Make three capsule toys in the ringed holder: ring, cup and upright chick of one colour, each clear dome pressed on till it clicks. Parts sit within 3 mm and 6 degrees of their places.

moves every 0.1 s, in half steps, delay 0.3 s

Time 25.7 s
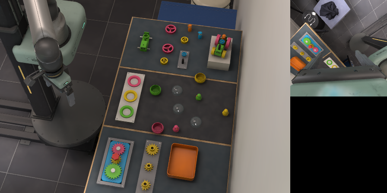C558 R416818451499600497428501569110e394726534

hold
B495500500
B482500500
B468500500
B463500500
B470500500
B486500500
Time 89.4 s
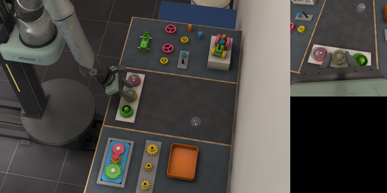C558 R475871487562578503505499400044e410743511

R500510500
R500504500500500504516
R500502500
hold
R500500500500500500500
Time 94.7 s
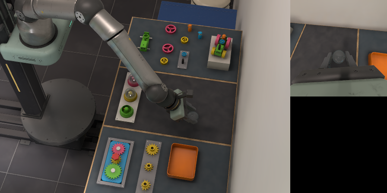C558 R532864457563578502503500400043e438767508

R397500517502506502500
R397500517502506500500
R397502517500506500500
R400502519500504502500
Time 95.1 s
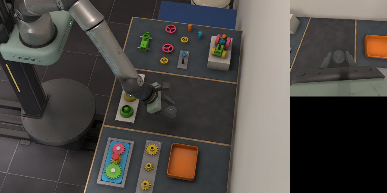C558 R510862461562578499499500400043e424754508

R403502519500504502500
R411504516500504500500
R425510512502504500500
R445514510
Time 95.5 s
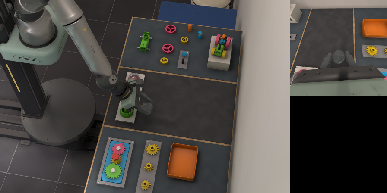C558 R487862465562578496495500400043e411745509

R468518506
R488518501e495506489
R496512500e495506491
hold
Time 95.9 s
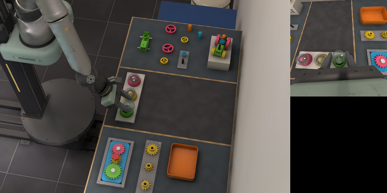C558 R472865468562578495492500400043e405743508

hold
hold
R500512500500502500490
R500522500
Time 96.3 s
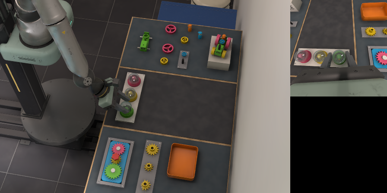C558 R471866468562578496492500400044e405743507

R500520500
R500512500
R500508500
hold
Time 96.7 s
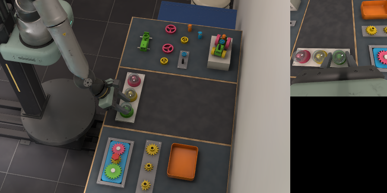C558 R471870468562578495492500400044e406745505

hold
R500506500
R500512500
R500516498
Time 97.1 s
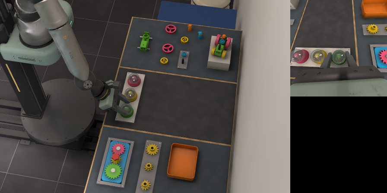C558 R471871468562578495492500400044e406746505

R500520498
hold
hold
R500510500
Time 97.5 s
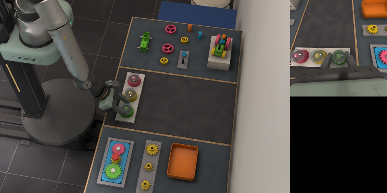C558 R471871468563577495492500400045e407746504

R500504500498500504515
R500502500
hold
hold
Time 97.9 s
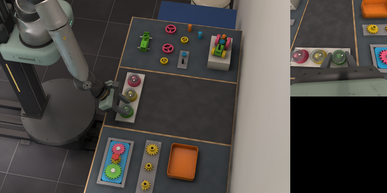C558 R471871468562578495492500400059e407746504

hold
hold
R500484500
R498466500
R488442501
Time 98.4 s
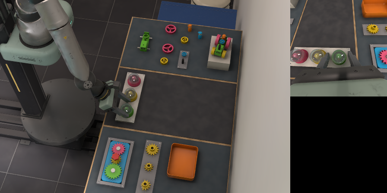C558 R471871468562578495492500400059e407746504

R478424500502500500520
R464424504
R452438503
R452454503
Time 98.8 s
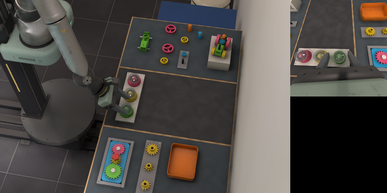C558 R470861468562578495492500400059e401739513

R458468503
R472480503
R484488502
R492496501
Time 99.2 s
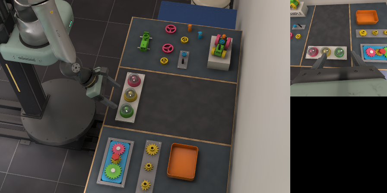C558 R460849469562578495492500400079e394732522

hold
R500500500
hold
hold
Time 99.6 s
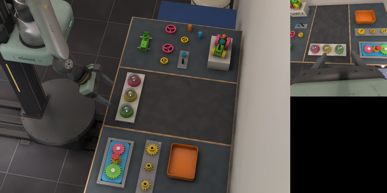C558 R456846469562578495492500400079e392731524

hold
hold
hold
hold
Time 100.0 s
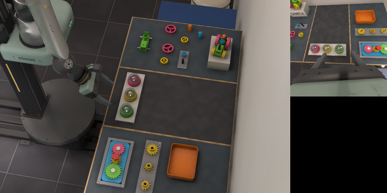C558 R456846469562578495492500400079e392731524

hold
hold
hold
hold
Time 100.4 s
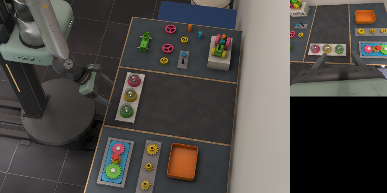C558 R456846469562578495492500400079e392731524

done
